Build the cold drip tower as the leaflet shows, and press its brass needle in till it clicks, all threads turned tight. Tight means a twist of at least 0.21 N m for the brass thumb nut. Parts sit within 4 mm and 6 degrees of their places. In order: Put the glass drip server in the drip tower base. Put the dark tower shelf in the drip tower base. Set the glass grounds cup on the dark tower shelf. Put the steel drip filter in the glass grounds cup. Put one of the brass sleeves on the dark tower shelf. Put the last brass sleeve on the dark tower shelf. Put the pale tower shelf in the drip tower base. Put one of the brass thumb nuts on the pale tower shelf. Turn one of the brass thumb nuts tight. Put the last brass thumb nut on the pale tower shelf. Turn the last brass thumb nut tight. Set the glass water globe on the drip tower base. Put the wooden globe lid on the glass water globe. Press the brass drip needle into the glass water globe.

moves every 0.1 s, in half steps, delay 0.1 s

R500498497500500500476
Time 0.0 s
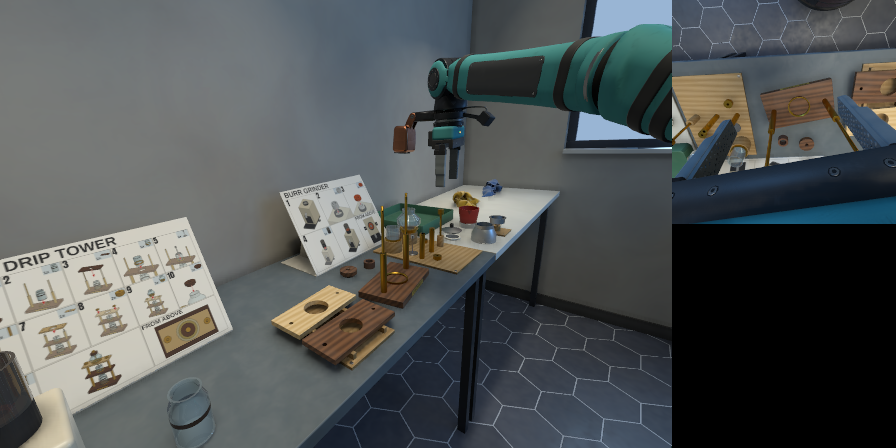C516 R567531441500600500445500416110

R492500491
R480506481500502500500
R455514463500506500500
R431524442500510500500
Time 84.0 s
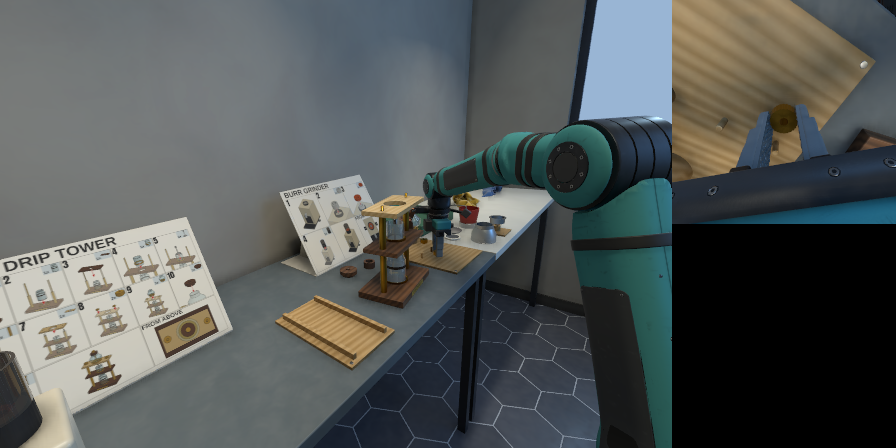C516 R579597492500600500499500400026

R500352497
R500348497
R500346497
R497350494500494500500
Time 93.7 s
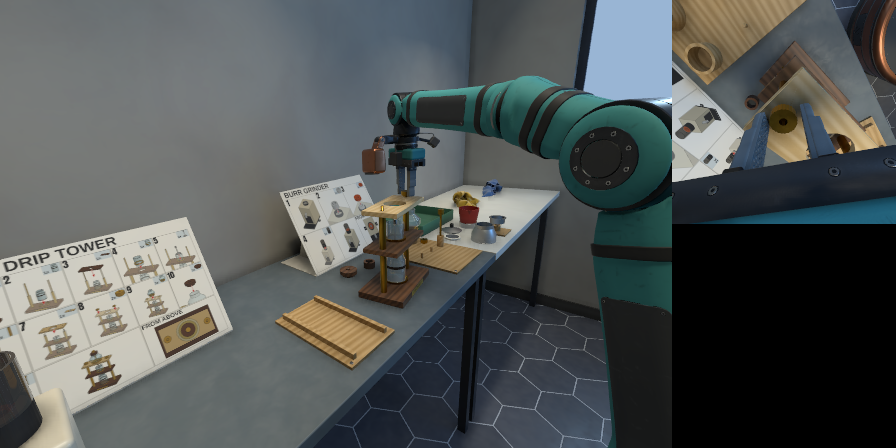C516 R548544472500600500559500419035

R500496497499350499500
R500496497500388500500
R500498497500434500500
hold
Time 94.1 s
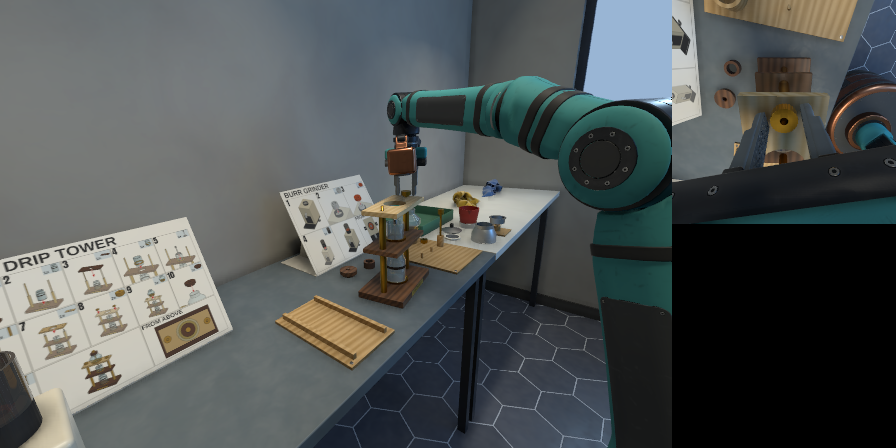C516 R548544472500600500598500479035

hold
hold
R502496496
R502496496500500500481
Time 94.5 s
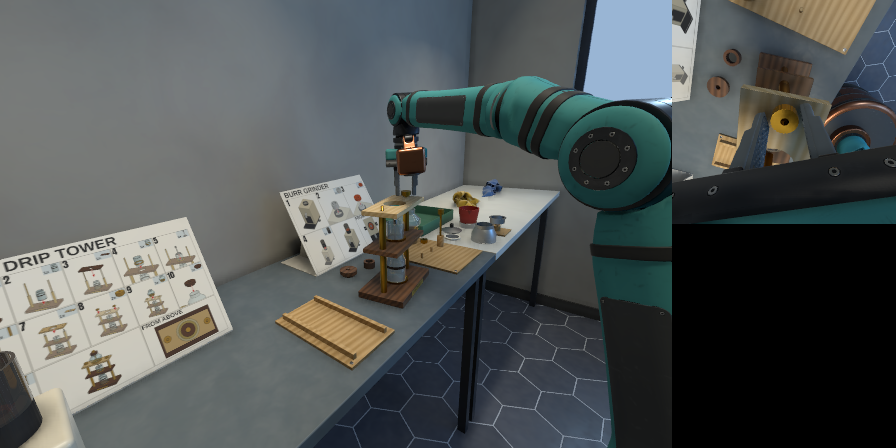C516 R548544472500600500599500486035

hold
R500498497500508500500
R500498497500546500500
R500498497500592500500
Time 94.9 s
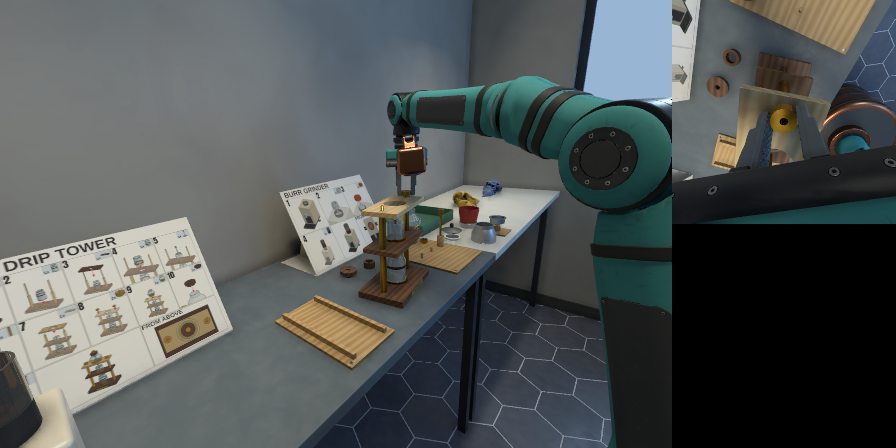C516 R548544472500600500599500484027

R500498497500628500500
R500498497500648500500
R500498497500654500500
R500498497500656500500
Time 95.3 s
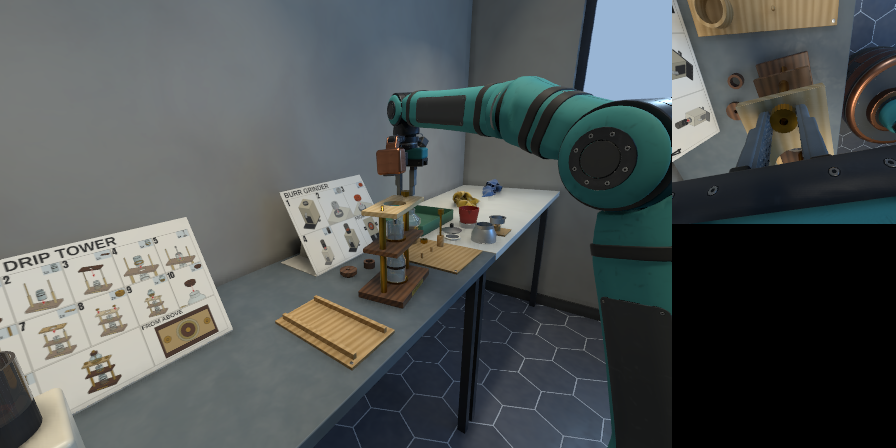C516 R548544472500600500570500428027

R502498496500656500500
R502498496500656500500
R502498496500658500500
R502498496500658500500
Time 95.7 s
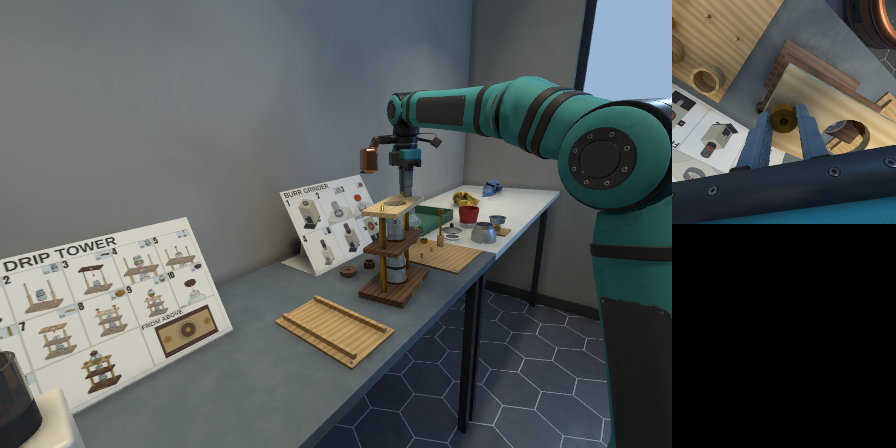C516 R548544472500600500494500400027

R502498496500658500500
R502498496500658500500
R502498496500656500500
R502498493500656500500
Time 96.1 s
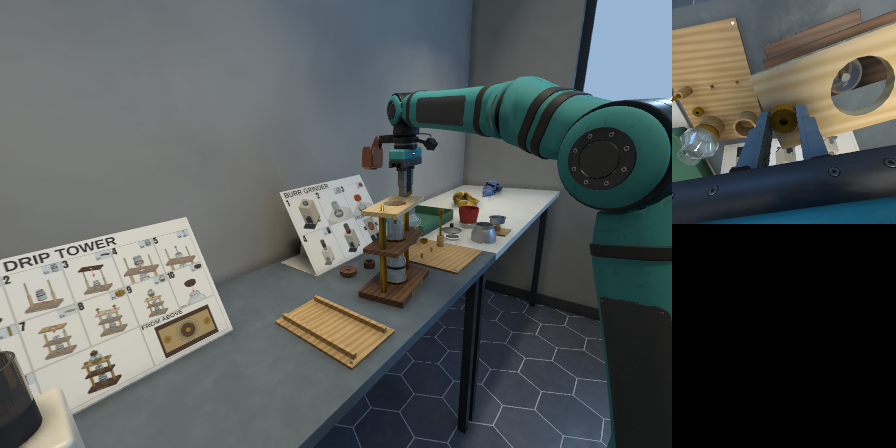C516 R548544472500600500422500438027

R500498494500656500500
R500498494500658500500
R500498494500658500500
R500498494500658500500
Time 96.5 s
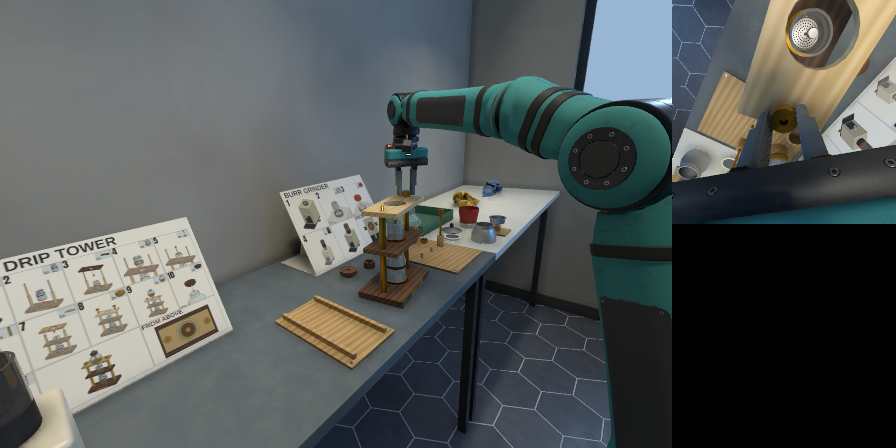C516 R548544472500600500400500505027

R500498494500658500500
R500498494500656500500
R500498494500656500500
R499498496500656500500
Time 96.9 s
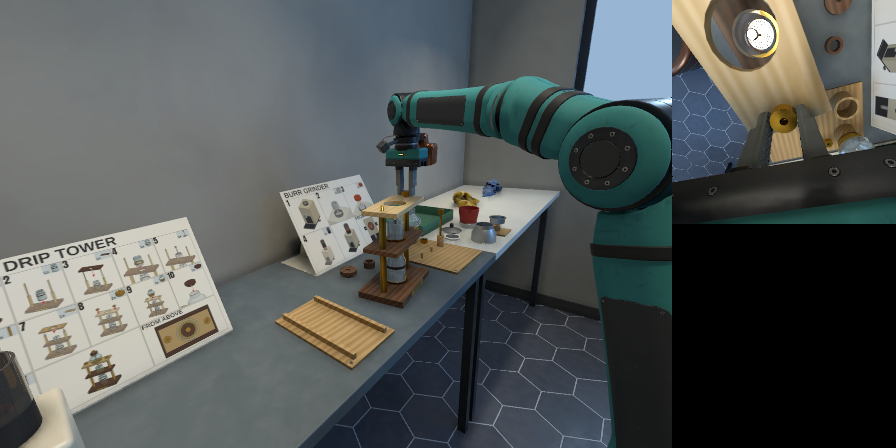C516 R549544472500600500437500578027

R499498496500658500500
R499496496500658500500
R499496496500658500500
R499496496500650500500
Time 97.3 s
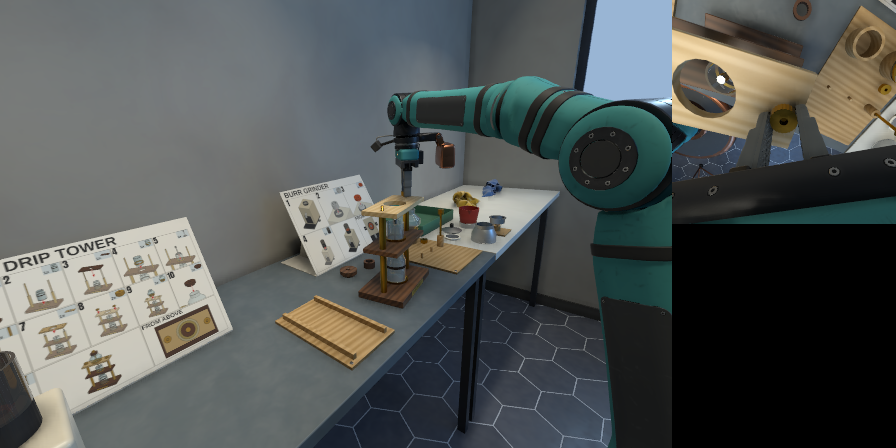C516 R549544472500600500526500597027

R499496496500610500500
R499496496500558500510
R499496496500482500508
R499496496500418500500
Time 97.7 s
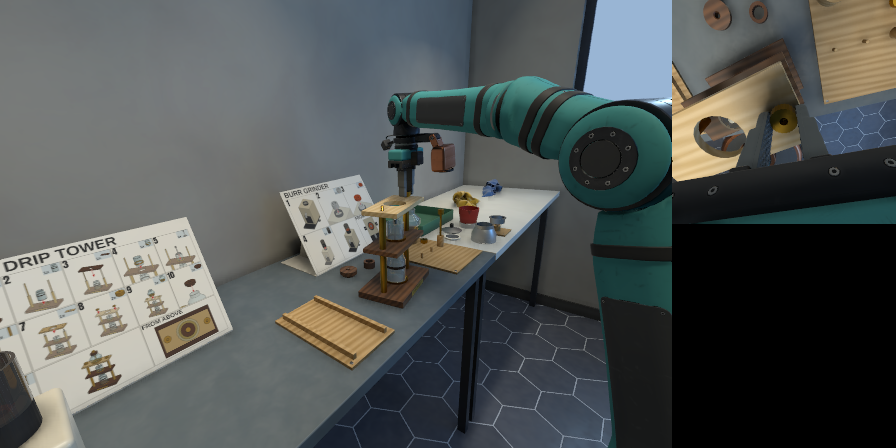C516 R548544472500600500573500569037

R500498497500372500500
R501498499500352500500
R501498499500346500500
R500496497501344501500
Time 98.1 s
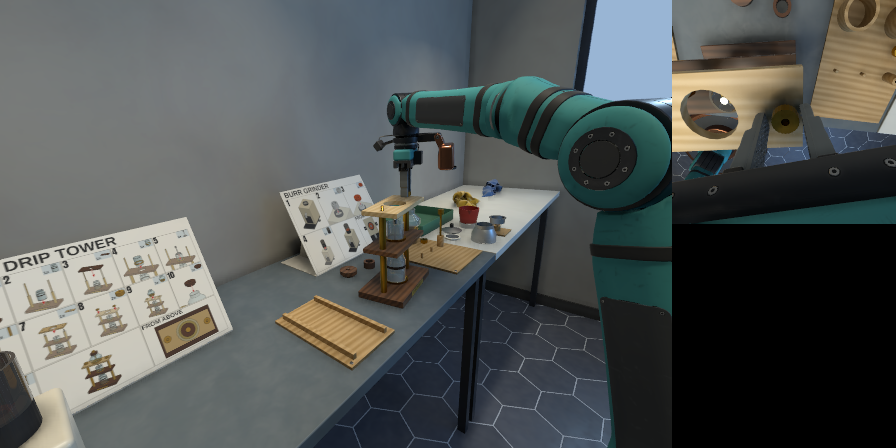C516 R548544472500600500529500596035

R500496497501344501500
R500496497501342501500
R502498496500342500500
R502498496500342500500
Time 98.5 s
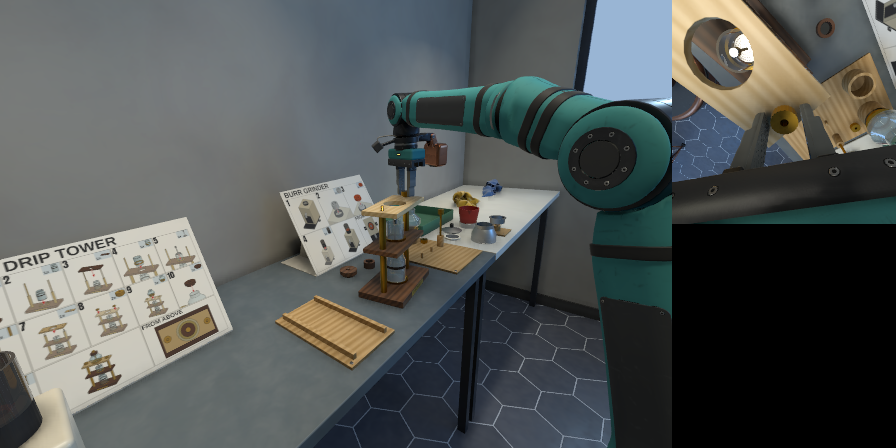C516 R548544472500600500440500580035

R502498496500344500500
R500496497501344501500
R500496497501344501500
R500496497501342501500
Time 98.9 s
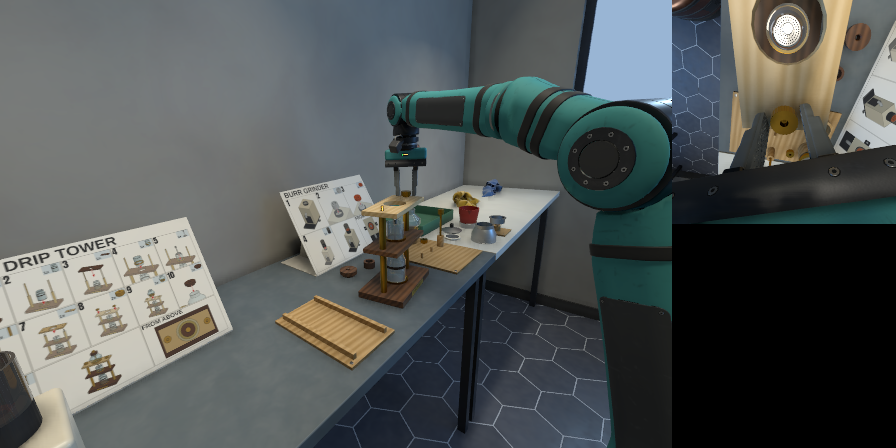C516 R548544472500600500400500510035

R500496497500342500500
R500498497500342500500
R500498497500344500500
R502498496500344500500
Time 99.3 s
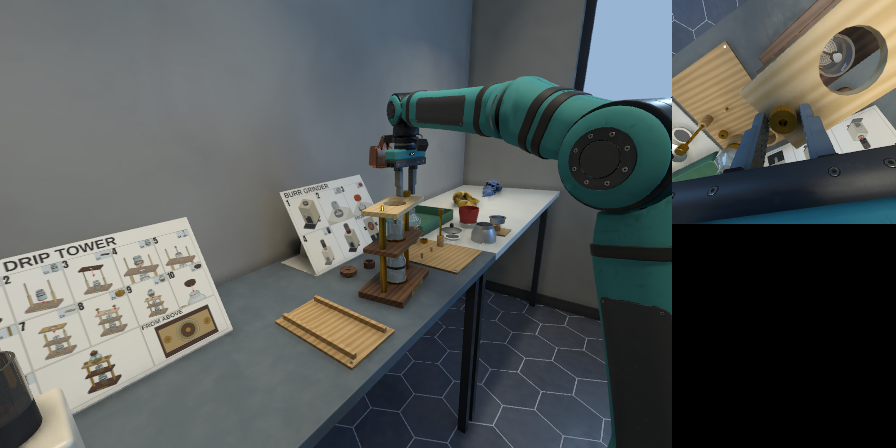C516 R548544472501600500426500433035

R502496496500344500500
R503496497499342501500
R501496499499342501500
R501498499499342501500
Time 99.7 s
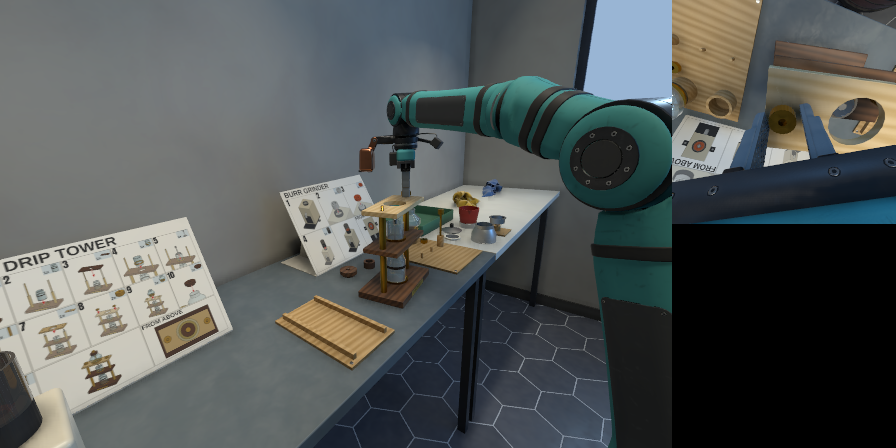C516 R548544472500600500500500400035

R500498497500344500500
R500498497500344500500
R500496497500344500500
R500496497500350500500
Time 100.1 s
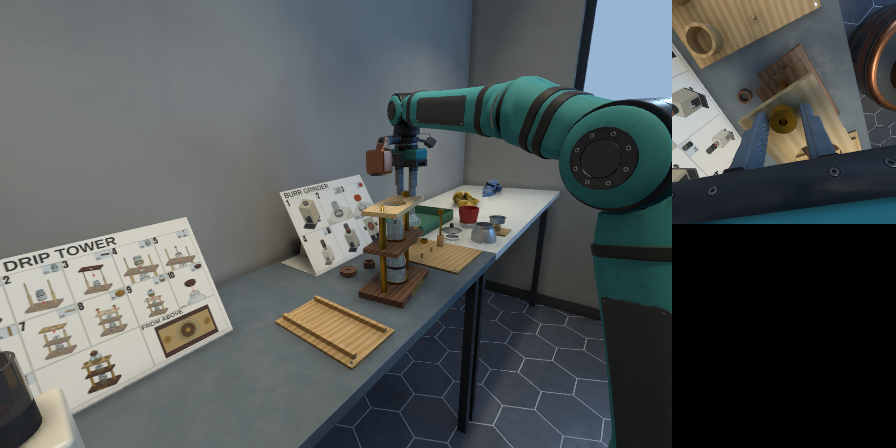C516 R548544472500600500574500433035

R500496497500388500500
hold
hold
hold
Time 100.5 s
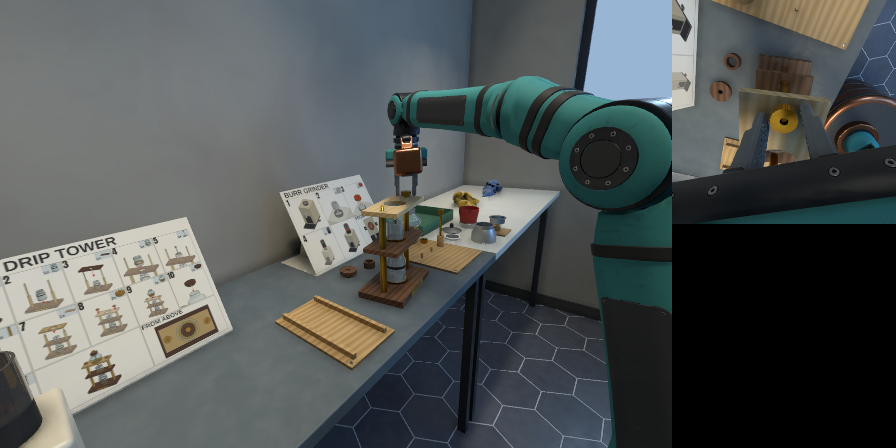C516 R548544472500600500599500484035

hold
hold
R500498497500500500481
R500500497500508500500
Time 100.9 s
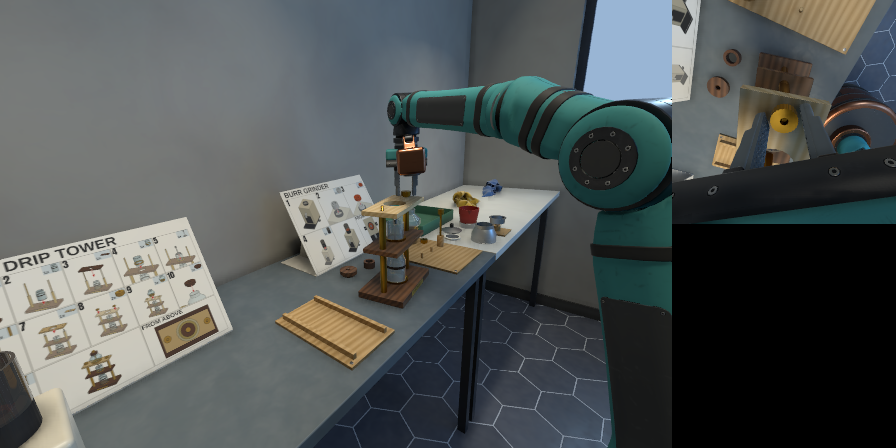C516 R548544472500600500599500486031

R500500497500546500500
R500500497500592500500
R500500497500628500500
R500500497500648500500
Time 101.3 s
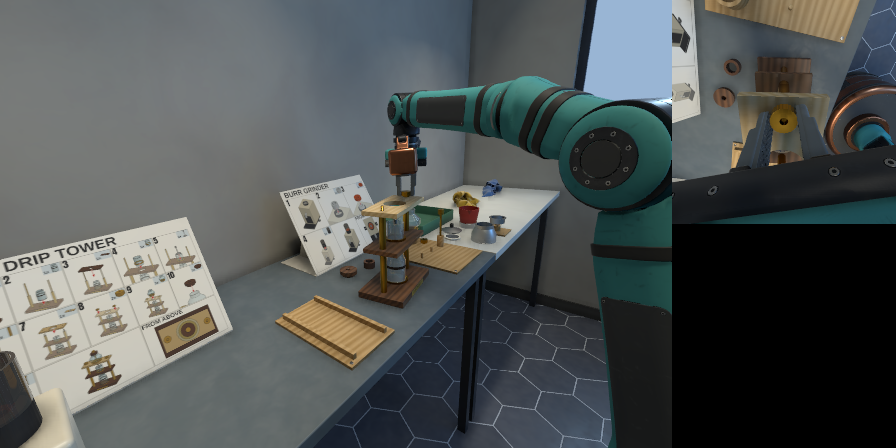C516 R548544472500600500588500453027

R500500497500656500500
R502500496500658500500
R502500496500658500500
R502500496500658500500
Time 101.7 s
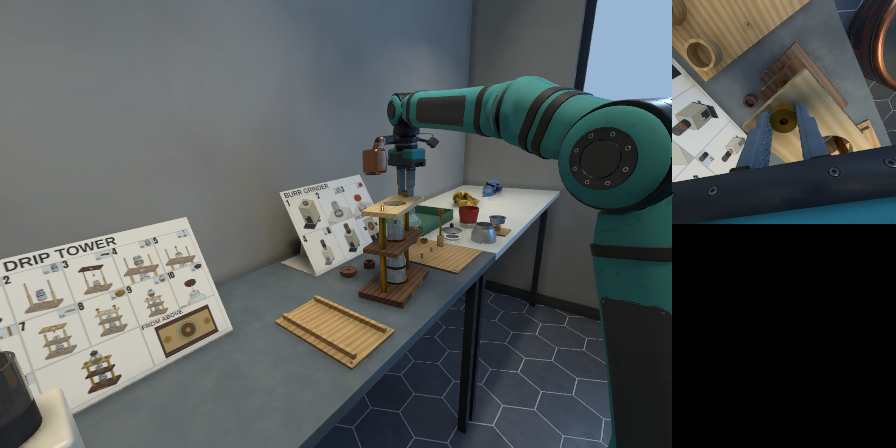C516 R548544472500600500526500403027

R502500496500658500500
R502498496500658500500
R502498496500658500500
R502498496500658500500
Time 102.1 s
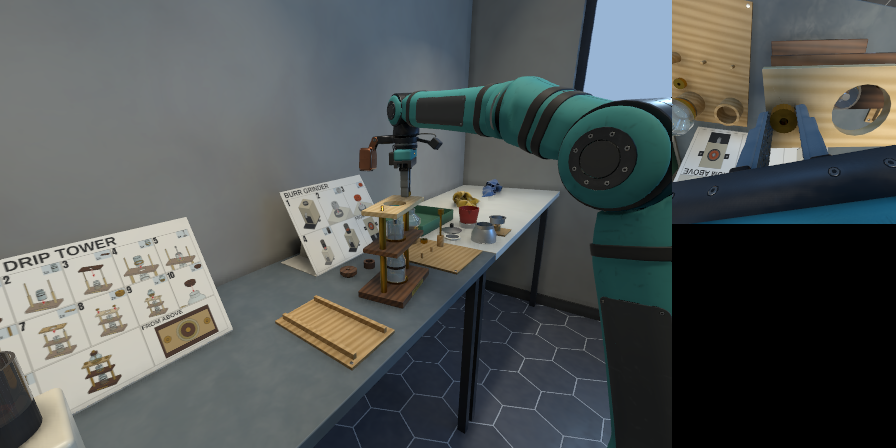C516 R548544472500600500446500416027

R500498494500658500500
R500498494500658500500
R500498494500660500500
R500498494500660500500
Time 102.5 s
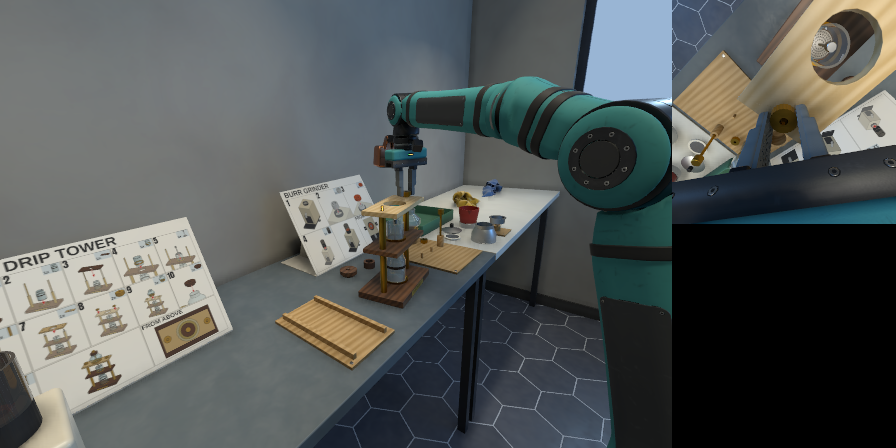C516 R548544472500600500404500473027

R500498494500660500500
R500498494500658500500
R500498494500658500500
R500498494500658500500
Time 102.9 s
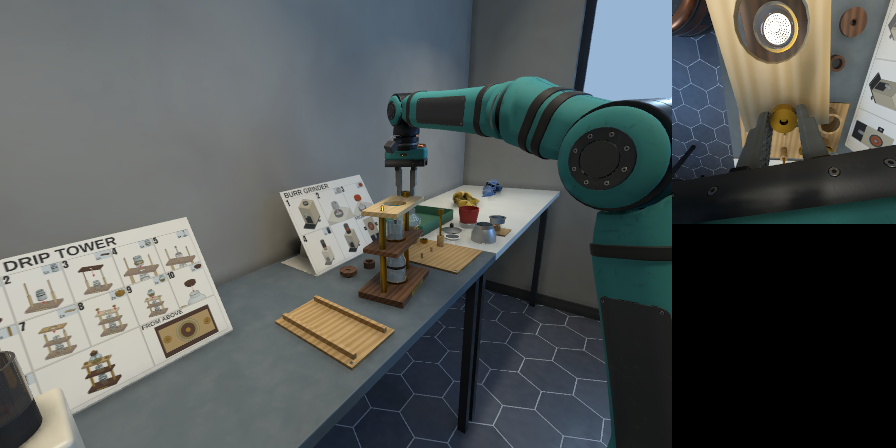C516 R549544472500600500422500563027

R500498494500658500500
R499498496500658500500
R499498496500658500500
R499498496500658500500
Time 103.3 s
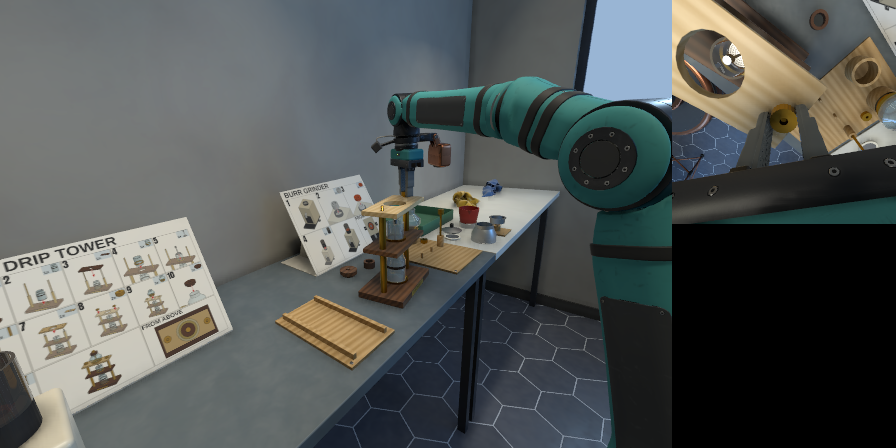C516 R549544472500600500494500600027

R499498496500658500500
R499498496500652500500
R499498496500612500500
R499498496500560500510
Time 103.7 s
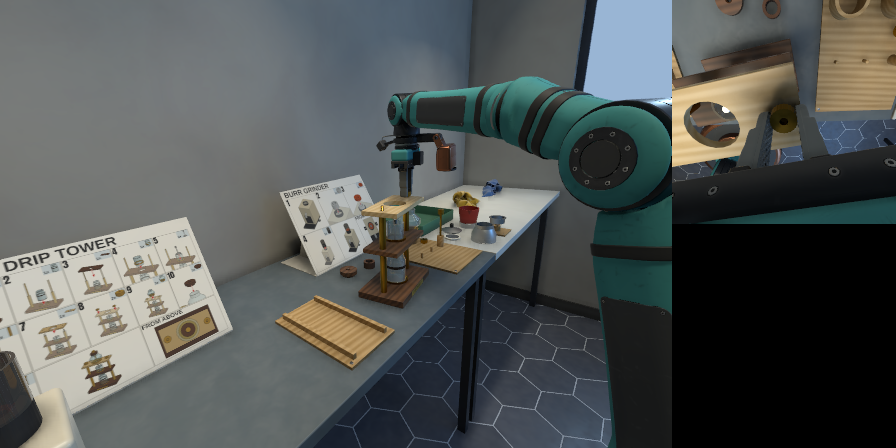C516 R549544472500600500566500575027

R499498496500484500508
R500498497500420500500
R501496499500374500500
R501496499500352500500
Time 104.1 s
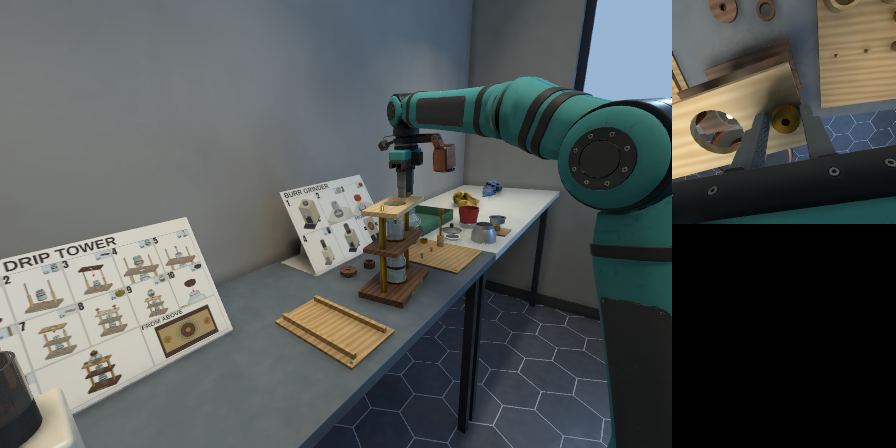C516 R548544472500600499548500588035

R500496497501346501500
R500496497501344501500
R502498496501344501500
R502498496503342500500
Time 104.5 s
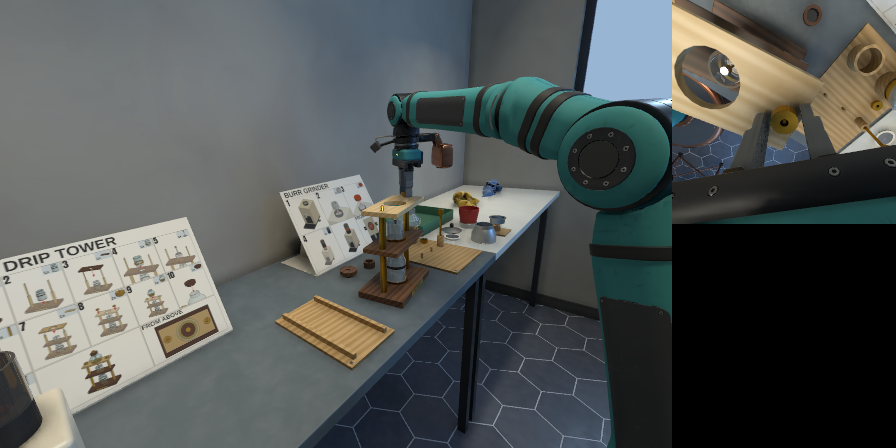C516 R548544472500600499468500595035

R502498496501342499500
R500496497501342499500
R500496497500344500500
R500496497500344500500
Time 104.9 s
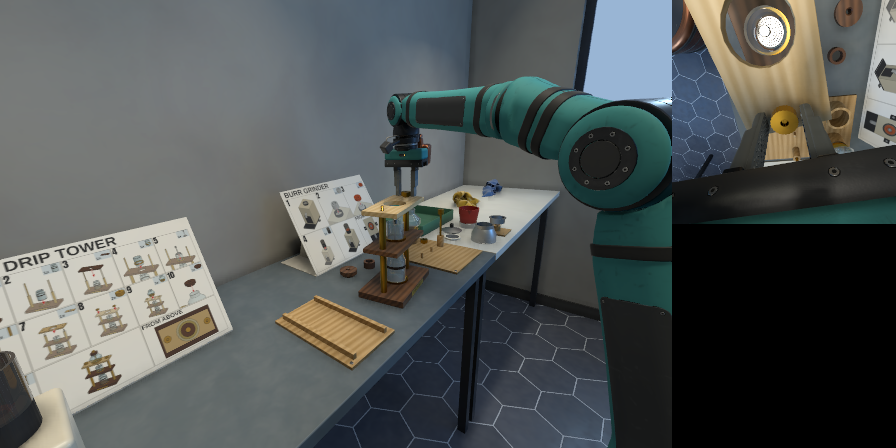C516 R548544472501600500413501549035

R500496497501344501500
R502496496501342501500
R502498496500342500500
R502498496500342500500
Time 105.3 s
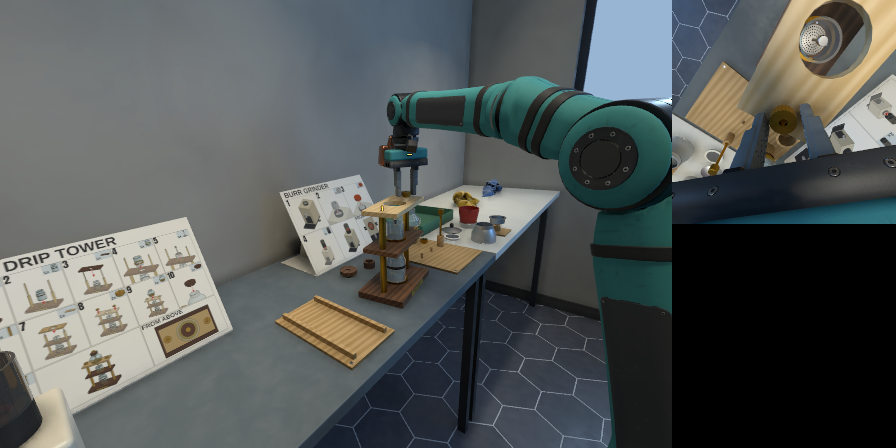C516 R548544472500600500409500459035

R500498497500342500500
R500496497499344501500
R500496497499344501500
R501496499500344500500
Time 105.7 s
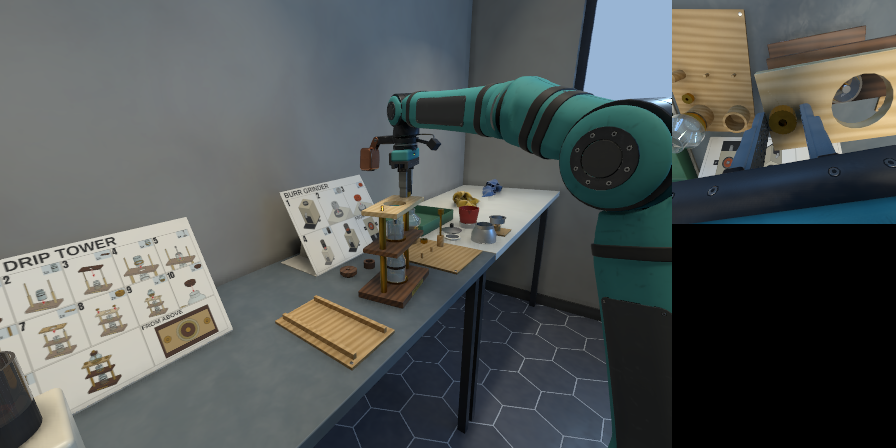C516 R548544472500600500469500405035

R501498499500342500500
R500498497500342500500
R500498497500342500500
R500498497500344500500
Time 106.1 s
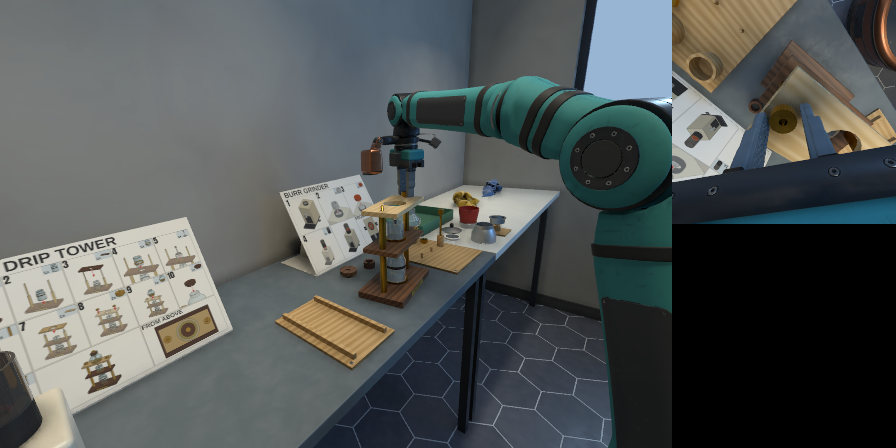C516 R548544472500600500550500414035

R500496497500344500500
R500496497499352499500
R500496497499390499500
R500498497499434499500
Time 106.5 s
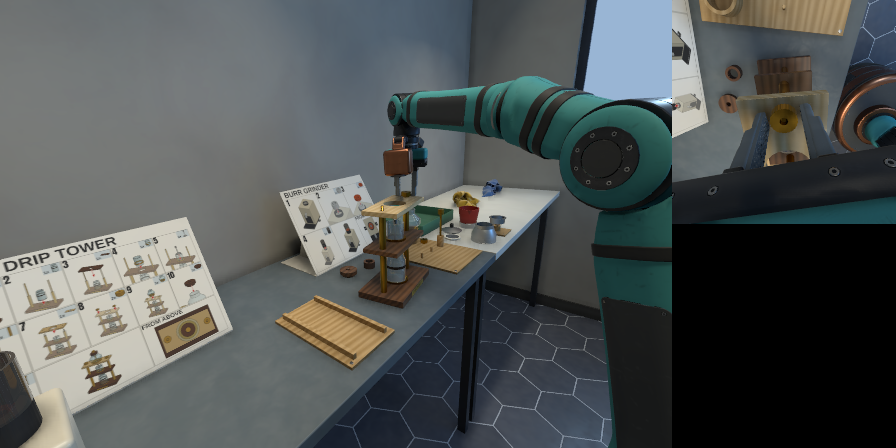C516 R548544472500600500597500474035

hold
hold
hold
hold
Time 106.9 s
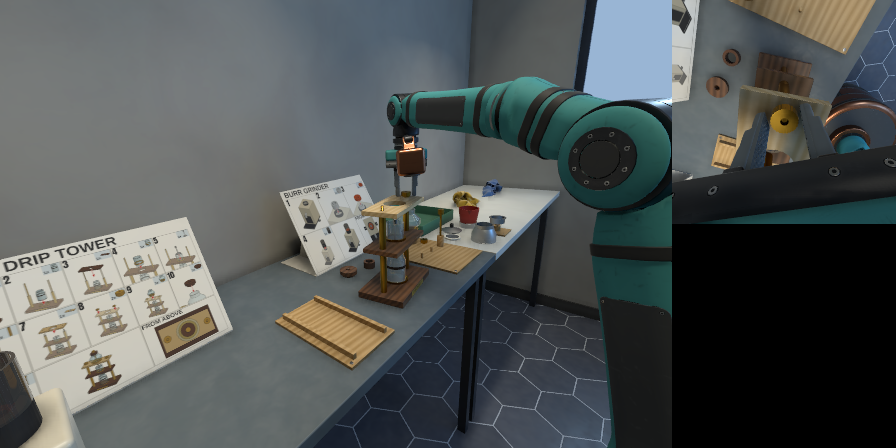C516 R548544472500600500599500486035

R502498496500500500481
R502498496501506501500
R500498497501540501500
R500498497500580500500
R500498497500614500500
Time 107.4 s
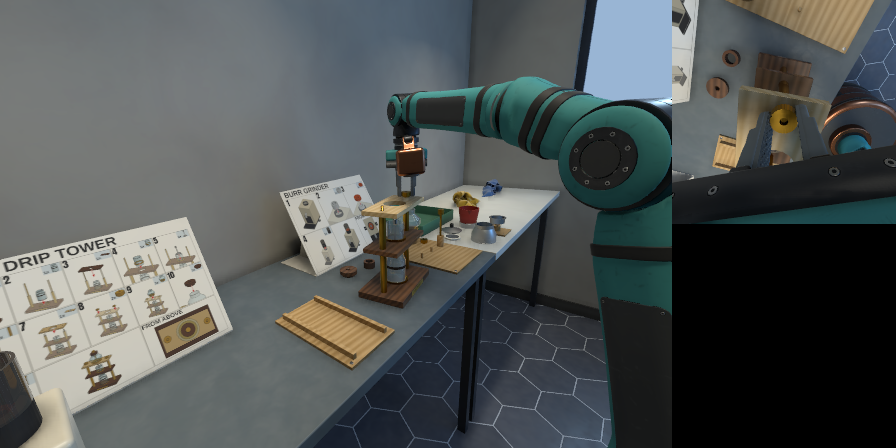C516 R548544472500600500597500478026

R500498497500630500500
R500498497500636500500
R500498497500638500500
R502498496500638500500
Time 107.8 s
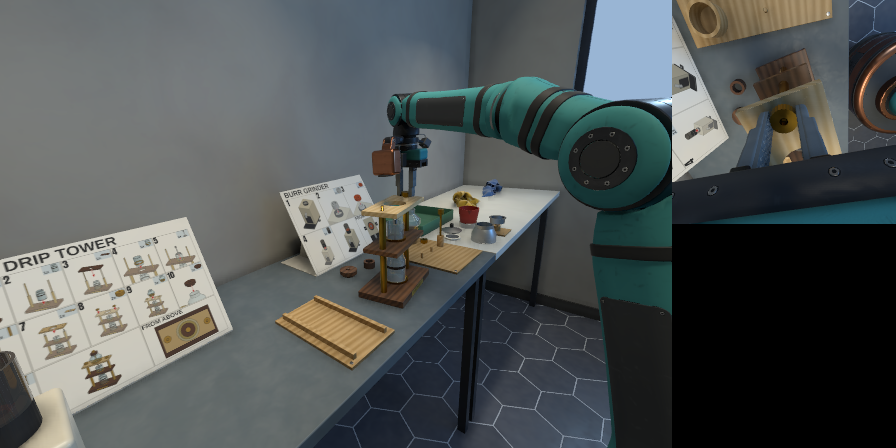C516 R548544472500600500562500422026

R502498496500638500500
R502498496500638500500
R502498496500638500500
R502498496500638500500
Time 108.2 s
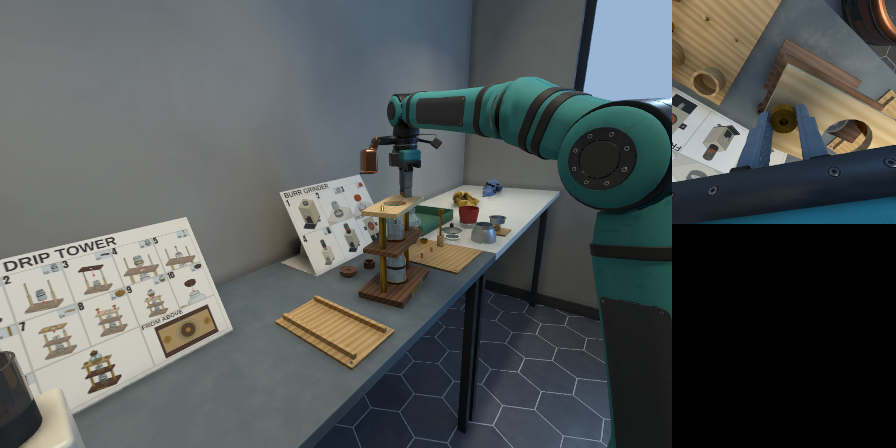C516 R548545472500600500494500400026

R502498496500638500500
R502498496500638500500
R502498496500636500500
R500498494500630500500
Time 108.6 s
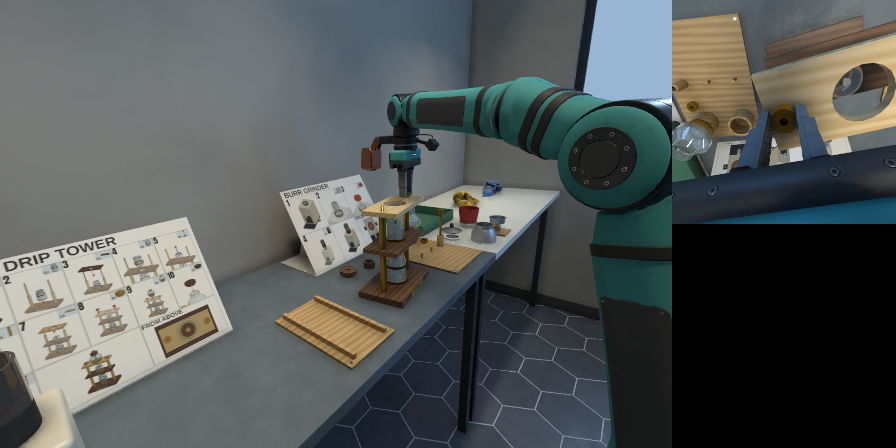C516 R548545472500600500429500430026

R500498494500622500500
R500498494500606500500
R500498494500592500500
R500498494500574500500
